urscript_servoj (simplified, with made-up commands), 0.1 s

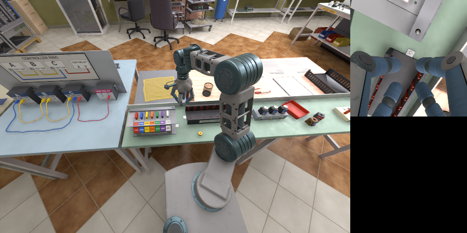R joints 36 -59 18 95 -2 72 47, 534 56 189, -7 -2 -100, 93 -37 -6, 36, tips 0 -28 158, 27 0 157, 0 28 158, -28 0 158. Torso joints 576. Base. Camera 13 155 739, 59 -6 -81, -10 -99 0
servoj([0.6213, -1.0328, 0.3079, 1.6593, -0.0285, 1.2492, 0.8133])
rq_move(197)
set_thumb([0.000, -0.028, 0.158])
set_index([0.027, 0.000, 0.157])
set_middle([0.000, 0.028, 0.158])
set_ring([-0.028, 0.000, 0.158])
set_torso([0.576])
set_base([0.000, 0.000, 0.0000])

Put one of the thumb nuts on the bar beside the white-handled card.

servoj([0.7246, -1.0214, 0.2780, 1.6985, 0.0323, 1.2302, 0.5367])
rq_move(196)
set_index([0.028, 0.000, 0.158])
set_base([0.000, 0.000, 0.0002])
